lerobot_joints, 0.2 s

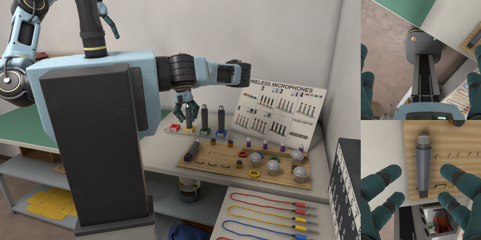R joints 62 63 -73 110 -105 98 -15, 412 -304 948, -13 -14 -98, -48 -85 19, 41, tips 18 -28 131, 19 29 131, -19 29 131, -19 -28 131. L joints 144 -1 -128 49 -28 104 -51, 482 38 1338, 0 0 -100, 0 -100 0, 112, tips 19 66 131, 19 -66 131, -19 -66 131, -19 66 131. Torso joints 763. Base. Camera -713 -133 1441, 91 -11 -40, -14 -99 -6
{"right_j1.pos": 61.9, "right_j2.pos": 63.0, "right_j3.pos": -72.6, "right_j4.pos": 110.0, "right_j5.pos": -105.0, "right_j6.pos": 97.9, "right_j7.pos": -14.7, "right_grip.pos": 37, "right_thumb_x.pos": 18.3, "right_thumb_y.pos": -28.5, "right_thumb_z.pos": 131.3, "right_index_x.pos": 18.6, "right_index_y.pos": 28.7, "right_index_z.pos": 131.0, "right_middle_x.pos": -18.6, "right_middle_y.pos": 28.9, "right_middle_z.pos": 130.6, "right_ring_x.pos": -18.6, "right_ring_y.pos": -28.1, "right_ring_z.pos": 131.1, "left_j1.pos": 143.9, "left_j2.pos": -0.9, "left_j3.pos": -128.1, "left_j4.pos": 49.5, "left_j5.pos": -28.1, "left_j6.pos": 104.0, "left_j7.pos": -51.2, "left_grip.pos": 100, "left_thumb_x.pos": 18.6, "left_thumb_y.pos": 66.1, "left_thumb_z.pos": 131.0, "left_index_x.pos": 18.6, "left_index_y.pos": -66.1, "left_index_z.pos": 131.0, "left_middle_x.pos": -18.6, "left_middle_y.pos": -66.1, "left_middle_z.pos": 131.0, "left_ring_x.pos": -18.6, "left_ring_y.pos": 66.1, "left_ring_z.pos": 131.0, "t1.pos": 763.4, "forward.pos": 0.0, "left.pos": 0.0, "turn_left.pos": 0.0}

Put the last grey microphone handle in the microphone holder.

{"right_j1.pos": 59.8, "right_j2.pos": 61.0, "right_j3.pos": -72.9, "right_j4.pos": 103.5, "right_j5.pos": -97.8, "right_j6.pos": 100.1, "right_j7.pos": -16.2, "right_grip.pos": 36, "right_thumb_x.pos": 18.3, "right_thumb_y.pos": -28.5, "right_thumb_z.pos": 131.3, "right_index_x.pos": 18.6, "right_index_y.pos": 28.6, "right_index_z.pos": 131.0, "right_middle_x.pos": -18.6, "right_middle_y.pos": 29.1, "right_middle_z.pos": 130.6, "right_ring_x.pos": -18.6, "right_ring_y.pos": -29.1, "right_ring_z.pos": 131.1, "left_j1.pos": 143.9, "left_j2.pos": -0.9, "left_j3.pos": -128.1, "left_j4.pos": 49.4, "left_j5.pos": -28.1, "left_j6.pos": 104.0, "left_j7.pos": -51.3, "left_grip.pos": 100, "left_thumb_x.pos": 18.6, "left_thumb_y.pos": 66.1, "left_thumb_z.pos": 131.0, "left_index_x.pos": 18.6, "left_index_y.pos": -66.1, "left_index_z.pos": 131.0, "left_middle_x.pos": -18.6, "left_middle_y.pos": -66.1, "left_middle_z.pos": 131.0, "left_ring_x.pos": -18.6, "left_ring_y.pos": 66.1, "left_ring_z.pos": 131.0, "t1.pos": 763.4, "forward.pos": 0.0, "left.pos": 0.0, "turn_left.pos": 0.0}
